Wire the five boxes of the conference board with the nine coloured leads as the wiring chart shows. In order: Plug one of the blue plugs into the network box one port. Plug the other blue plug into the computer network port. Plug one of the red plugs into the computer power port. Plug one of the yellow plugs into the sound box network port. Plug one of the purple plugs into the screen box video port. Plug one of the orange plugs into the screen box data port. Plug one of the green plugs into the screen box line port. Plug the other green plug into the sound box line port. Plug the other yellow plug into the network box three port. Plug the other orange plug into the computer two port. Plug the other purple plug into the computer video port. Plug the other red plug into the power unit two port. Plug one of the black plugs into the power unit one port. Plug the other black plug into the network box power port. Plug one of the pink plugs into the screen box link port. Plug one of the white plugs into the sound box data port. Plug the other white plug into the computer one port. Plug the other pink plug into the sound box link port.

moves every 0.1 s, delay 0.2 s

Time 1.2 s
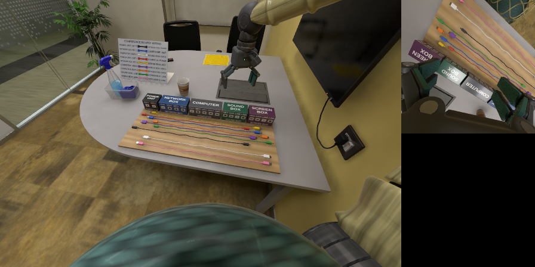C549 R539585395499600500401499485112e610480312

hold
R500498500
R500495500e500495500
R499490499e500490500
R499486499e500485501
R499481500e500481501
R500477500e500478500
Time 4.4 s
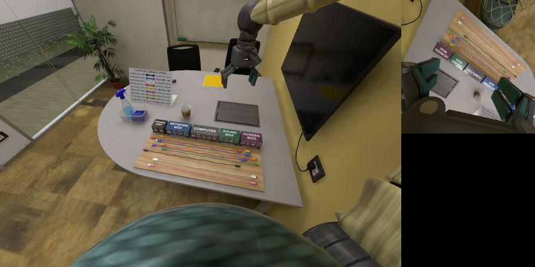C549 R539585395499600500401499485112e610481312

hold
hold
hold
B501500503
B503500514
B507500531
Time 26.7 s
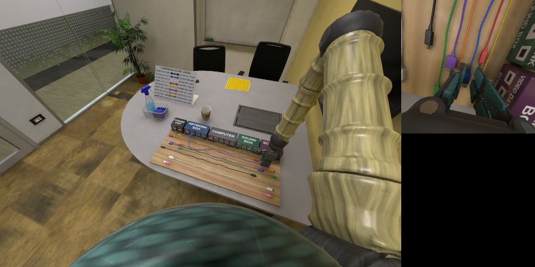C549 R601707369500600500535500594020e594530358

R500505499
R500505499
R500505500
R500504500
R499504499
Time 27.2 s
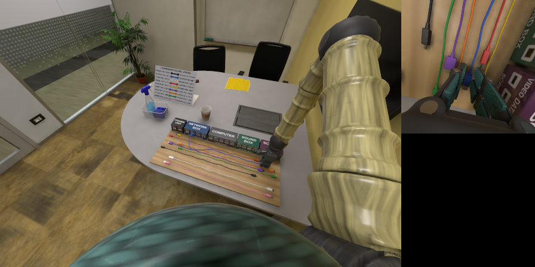C549 R602710369500600500535500594021e595533359

R499505499
R499505500
R499505500
R499500500
hold
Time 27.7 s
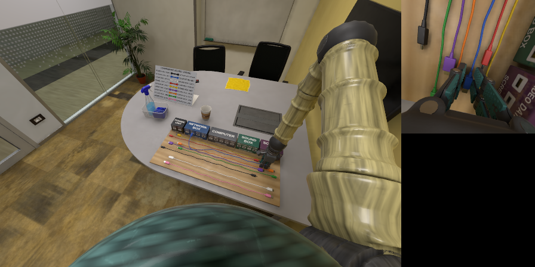C549 R602712369500600500535500594021e595535360

R500500500
hold
hold
hold
R500500500500500500479
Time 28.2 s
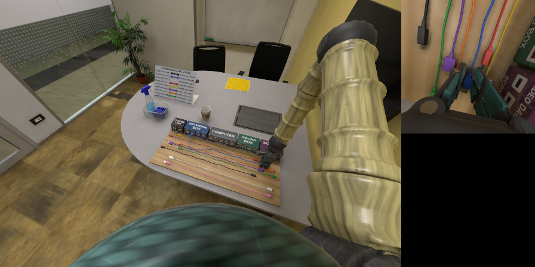C549 R602712369500600500535500594020e595535359

hold
hold
R499500500
hold
hold
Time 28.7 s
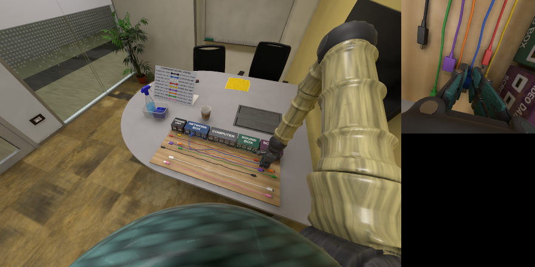C549 R602712369500600500535500594014e595535359

R495483501500499500500
R490468504500496500500
R483464507500486500500
R478470508500476499500
R477481509499472499500
R478491510499471500500
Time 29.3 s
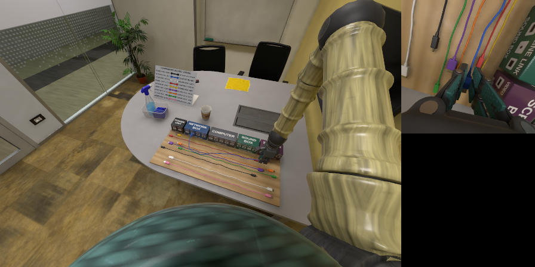C549 R596700371500600501521500598014e590525358

R479497510500470500500
R480498509500470500500
R480499508500470500500
R478499509500471500500
R477500510500471500500
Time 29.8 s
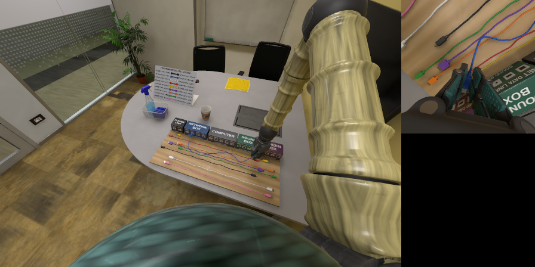C549 R585696377500600500465500594014e576520359

R475500511500471500500
R469500513500470501500
R463499515500471500500
R453499518500474500500
R445499521500478500500
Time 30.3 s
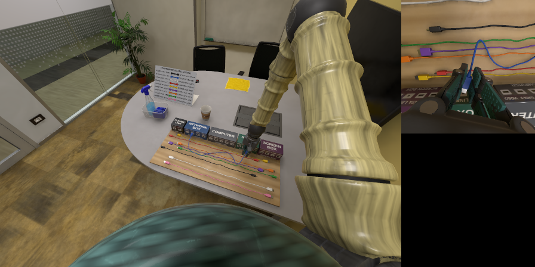C549 R570696383500600500420500560014e567521361

R441499522500487500500
R441499523500495500500
R441499523501498501500
R443501522
R455508521
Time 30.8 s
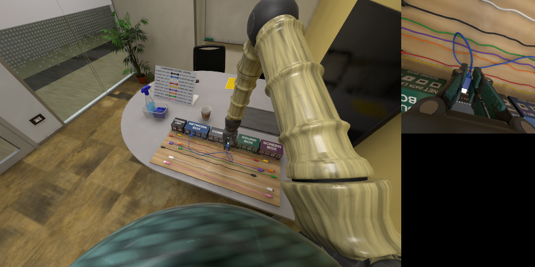C549 R540696395500600500406501535014e543523362

R470516518500500500500
R486517513
R498513508
R502507503
R501504501
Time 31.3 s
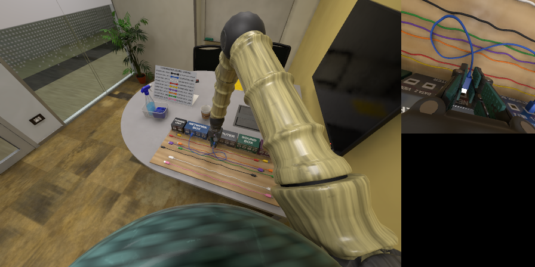C549 R523702405500600500406500535014e526531363

hold
hold
hold
hold
hold
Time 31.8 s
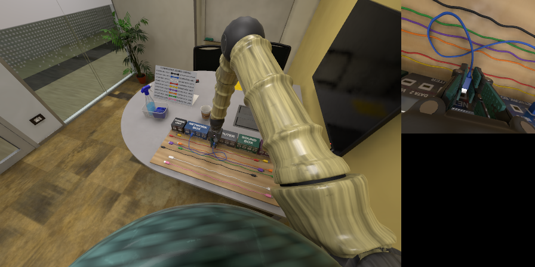C549 R523704406500600500406500535014e527534364

hold
R501500500
hold
hold
hold
hold
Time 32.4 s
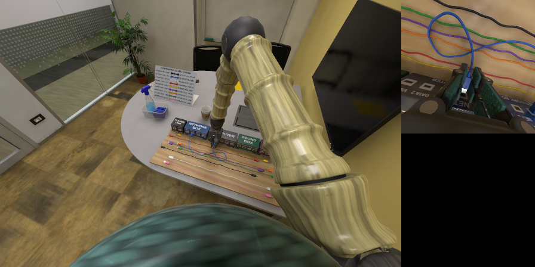C549 R523704406500600500406500535014e527534364

R500499502
R502499504
R502499505
R502500505
R501500504
R501499504
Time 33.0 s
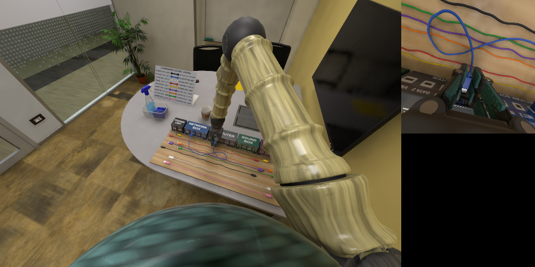C549 R524704407500600500406500535014e528534365

R502499505
R503499505
R503499506
R503499506
R503499507
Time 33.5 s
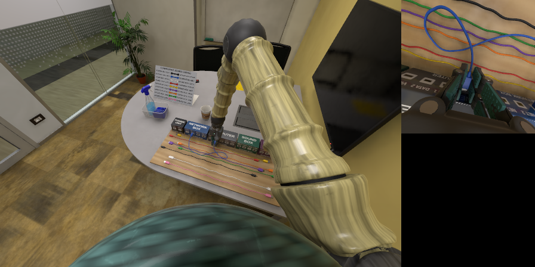C549 R525704409500600499406500534014e529535365

R503499508
R503499508
hold
hold
hold
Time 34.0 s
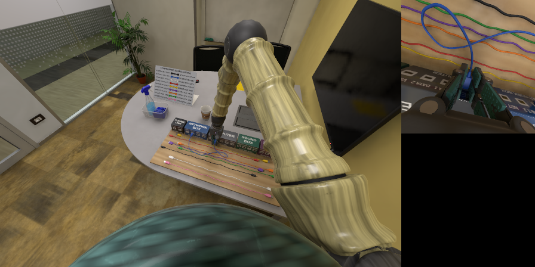C549 R525704411500600499406500535014e530536366

R501499502
R501500501501501500510
R501500500501501500507
hold
R499500501
R499497500
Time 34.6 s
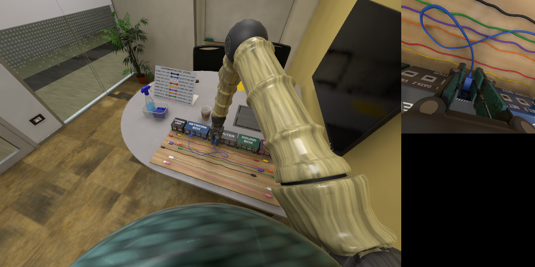C549 R525704411499600500406499535021e530535366

R500485497500501499500
R503473492500504500500
R516472485500513500500
R530479480500522500503
R538490480500526500500
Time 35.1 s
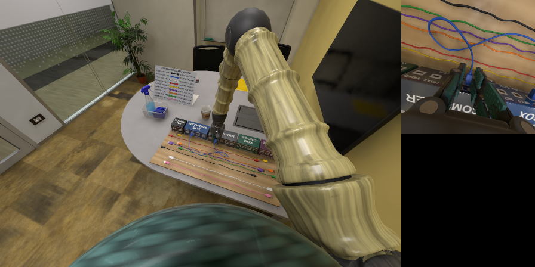C549 R527696408500600500408500540021e529529363

R541498482499527500504
R540501482499528500500
R540501482500528500500
R540501482500528500500
R540502483499527500500
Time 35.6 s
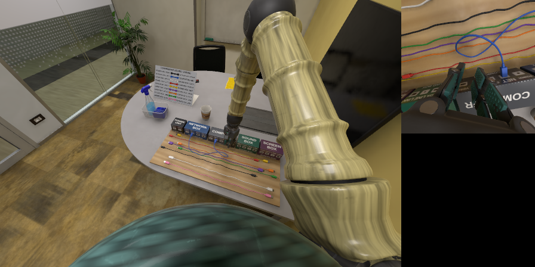C549 R548693398500600500440500580025e539521361

R540502483499527500500
R539502482500527500503
R540501482500528499500
R540502482500528499503
R539506483500527500500
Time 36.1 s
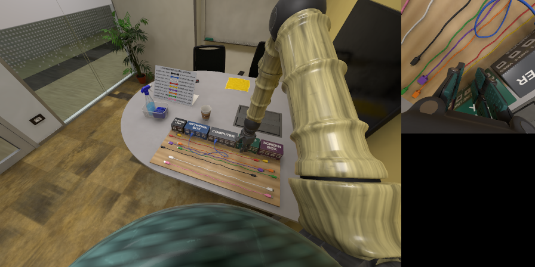C549 R570694388500600500489500599028e556520361

R537512484500525500500
R529519489500519500500
R518523495500511500500
R507519498500505499500
R501512500500502499500
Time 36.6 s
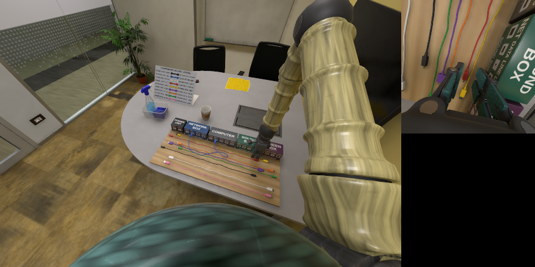C549 R588700380499600500532500595029e573524361

R499506500
R500504499
R500502500
hold
hold
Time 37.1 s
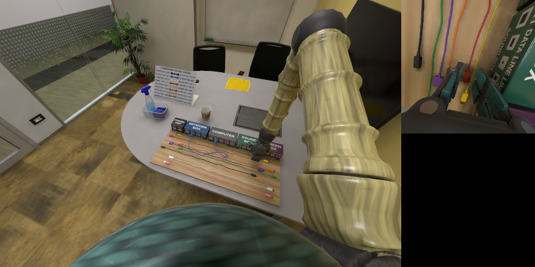C549 R590706380500600500535500594029e576530363

hold
hold
R500500500500500500491
R500501499500499500500
R500502498
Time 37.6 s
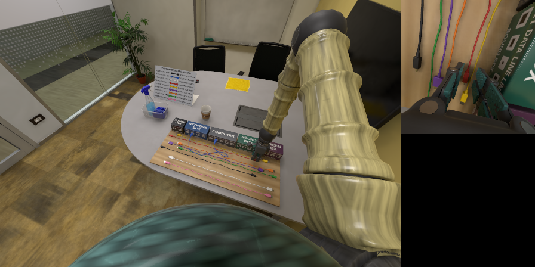C549 R589706380500600500535500594029e576530363

R500503497500499500500
R500504498500498500500
R499504499
R499504499
R500504499
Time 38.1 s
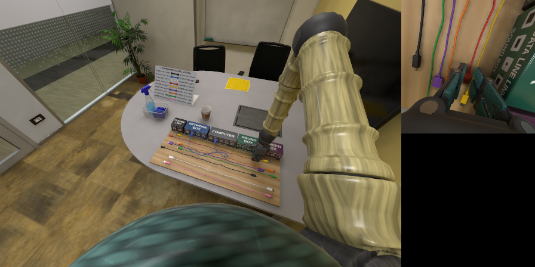C549 R590708379500600500533500595020e577531363

R500504500
R500504500
R500505500
R500505500
R500504500
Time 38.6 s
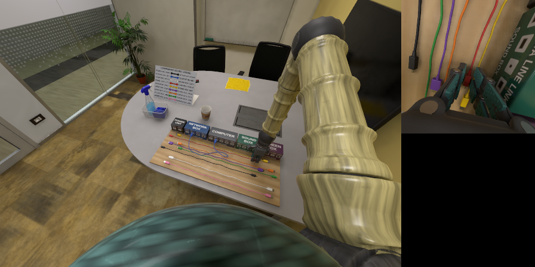C549 R589710379500600500533500595020e578534364

R500504500
R500500500
hold
hold
R499499499
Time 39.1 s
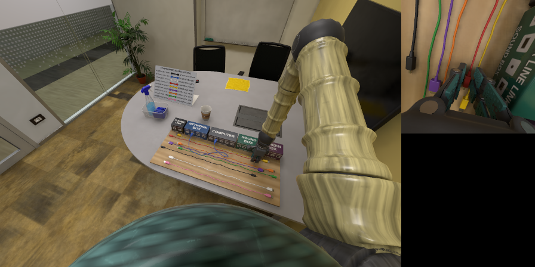C549 R590711379500600500533500595020e579535364

hold
hold
R500500500500500500480
hold
hold
